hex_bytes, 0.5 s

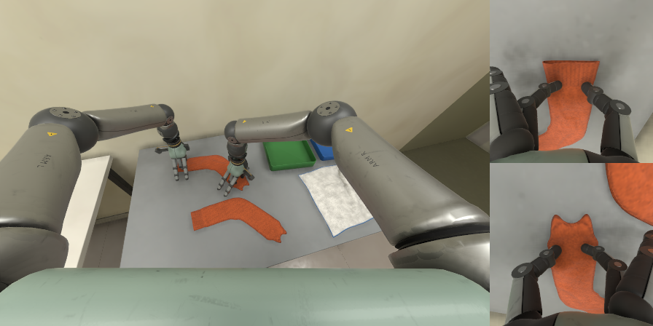R -29 681 412, 0 100 0, -71 0 -71, 30, tips 0 -25 144, 23 103 129, 0 23 146, -23 103 129. L -313 680 508, 0 100 0, -12 0 99, 30, tips 0 25 145, 23 -101 130, 0 -22 146, -23 -101 130. Base. Head 0 53. Camera 699, 0 80 60, 100 0 0

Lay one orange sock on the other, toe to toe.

7FA7FD7EE800800800D3E80083A80D8008008008007BF806800800800801804804800800800D6A8007B27FF80080080080084A7FC800800800800800800800800
